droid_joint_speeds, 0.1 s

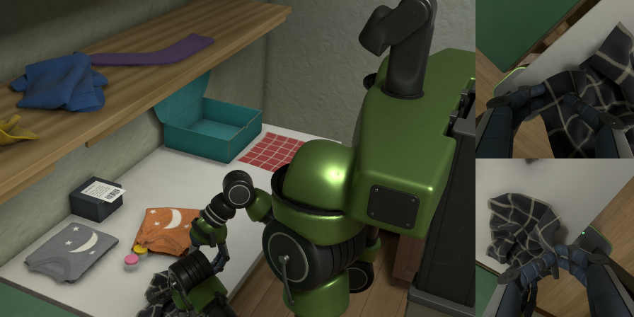R joints -21 -1 131 15 -93 162, 429 -54 94, 0 0 -100, -70 -71 0, 0, tips 0 -7 142, 12 8 145, -12 9 145. L joints -19 -9 125 15 -79 158, 418 74 16, 0 0 -100, 73 -68 0, 28, tips 0 22 144, 12 -23 146, -12 -23 145. Torso joints 537. Base. Camera -134 902 1040, 40 -77 -49, -88 -47 3

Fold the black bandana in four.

[0.00, 0.00, 0.00, 0.00, 0.00, 0.00, 1.00, 0.000, 0.000, 0.000, 0.000, 0.000, 0.000, 0.000, 0.000, 0.000, 0.00, 0.00, 0.00, 0.00, 0.00, 0.00, 0.96, 0.000, -0.050, -0.011, 0.000, 0.038, -0.007, 0.000, 0.047, -0.007, 0.000, 0.000, 0.000, 0.00]
